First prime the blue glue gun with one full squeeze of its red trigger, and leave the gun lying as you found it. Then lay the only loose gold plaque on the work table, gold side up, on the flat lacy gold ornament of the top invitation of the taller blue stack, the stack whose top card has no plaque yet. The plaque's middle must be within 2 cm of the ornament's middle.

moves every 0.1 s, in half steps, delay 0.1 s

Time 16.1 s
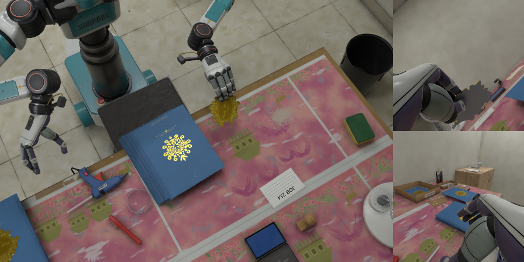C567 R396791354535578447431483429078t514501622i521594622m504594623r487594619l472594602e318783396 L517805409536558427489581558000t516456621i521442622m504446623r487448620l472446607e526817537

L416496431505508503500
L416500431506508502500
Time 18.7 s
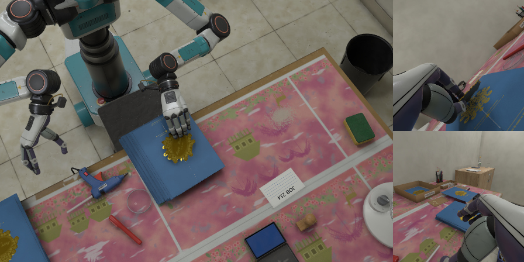C567 R396791353535578447431483429078t514501622i521594622m504594623r487594619l472594602e318783396 L483821386524574438489566575000t516458622i521442622m504447623r487448620l472446607e514835496

L501504496t500496499i500501500m500502499
L502496489504500501500t500499500i500499500m500499500
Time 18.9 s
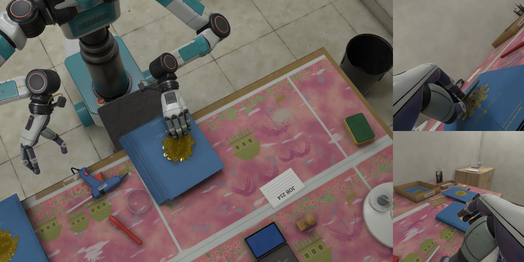C567 R396791354535578447431483429078t514501622i521594622m504594623r487594619l472594602e318783396 L483822386524576439489564576000t516459622i521442622m504447623r487448620l472446607e514835496

L502494489516500506500t500499499r500499500l500499500
L501494491527500511500t500497499m500501500r500499500l500499500
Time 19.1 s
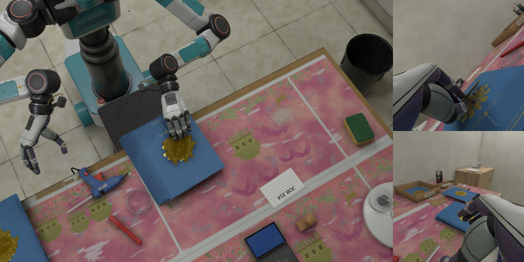C567 R396791354535578447431483429078t514501622i521594622m504594623r487594619l472594602e318783396 L484821385523578441488562578002t516460623i521441622m504445623r487448620l472446607e514834495

L499496494533500512500t499498499m500501500
L498498499534500513500t499498499i500499500m500499500r500498500l500498500
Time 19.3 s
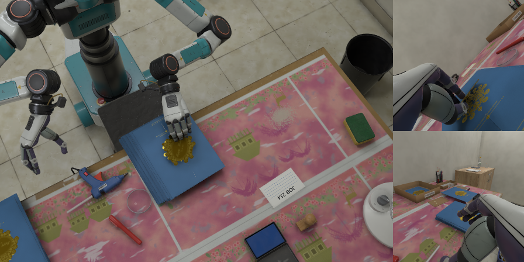C567 R396791354535578447431483429078t514501622i521594622m504594623r487594619l472594602e318783396 L484821385520585450486553584004t516462623i521441622m503445623r487447620l472446607e515831490

L496500507531500511500t499500498i500495500m500496499r500495500l500495501
L493502514525500510500i500496501r500497500l501498500
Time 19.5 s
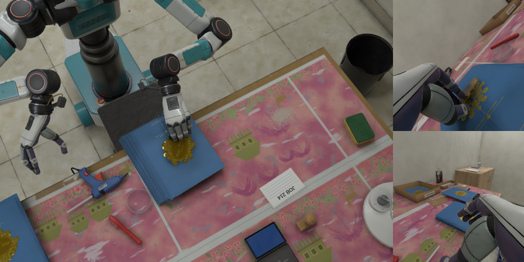C567 R396791353535578447431483429078t514501622i521594622m504594623r487594619l472594602e318783396 L483821385515591461483541590008t516464623i521439622m503442624r487446620l472444607e515828486

L490498525516500506500t499501497i500494500m501496498r500495500l500495500
L489492531t499502498i500494500m501496499r500495500l500495500
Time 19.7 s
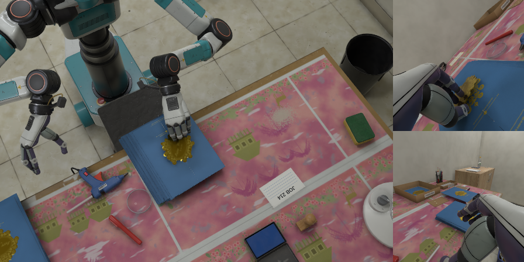C567 R396791353535578447431483429078t514501622i521594622m504594623r487594619l472594602e318783396 L482822387512594469482533593012t516465622i521436622m503439623r487443620l472442607e515826483

L489470531494500498500t499507499i500490500m501493499r500493500l500491501
L489448527484500494500t499506501i500493501m500496501r500493500l500493500e513486506
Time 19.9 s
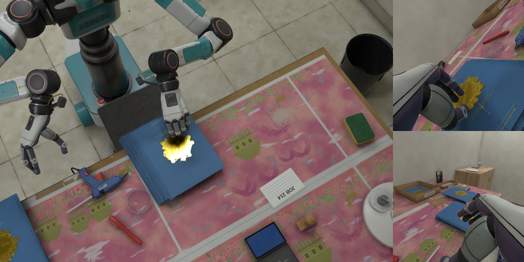C567 R396791353535578447431483429078t514501622i521594622m504594623r487594619l472594602e318783396 L481820391512594469482533593017t515466620i521431622m504436622r487439620l472438608e515825484

L488438521481500492500t500507502i500493501m500495501r500492500l500492500e512482501
L488436518481500492500t500505501i500495500r500493500l500494500e508484496
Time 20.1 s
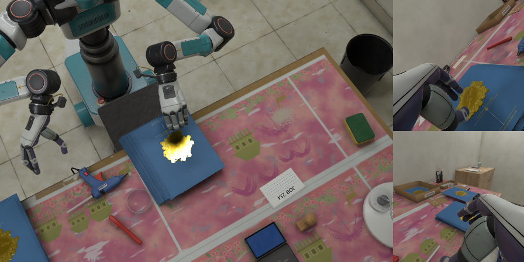C567 R396791353535578447431483429078t514501622i521594622m504594623r487594619l472594602e318783396 L480814393515592463483539590026t514470621i521426623m504433623r487435620l472432608e517824484

L489432517477500492500t501507500i500493500m500494500r500492500l500492499e505486496
L487430515472500488500t500502500i500498500m500499500r500498500l500498500e504490498
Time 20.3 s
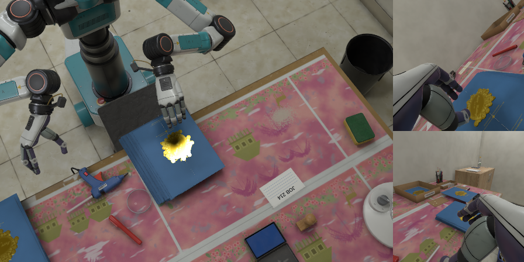C567 R396791353535578447431483429078t514501622i521594622m504594623r487594619l472594602e318783396 L478807395517588456484547587033t515474622i521422623m504430623r487430620l472428608e517822484

L487432513472500488500t500504500i500497500m500497500r500497500l500497500e503490495
L488440511475500490500t500504500i500497500m500496500r500497500l500497500e503490492
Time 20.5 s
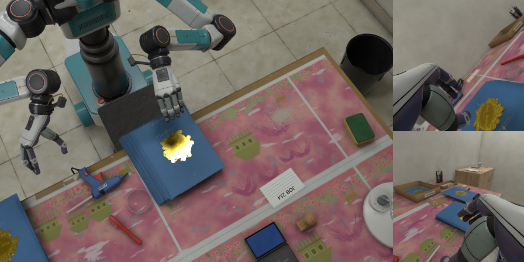C567 R396791354535578447431483429078t514501622i521594622m504594623r487594619l472594602e318783396 L477799396521582446487557581037t515476622i521420623m504429623r487428620l472426608e518821484

L492452509480500494500t500507500i500493500m500493500r500493500l500493499
L493464507484500494500t500509500i500491499m500491500r500491500l500492498
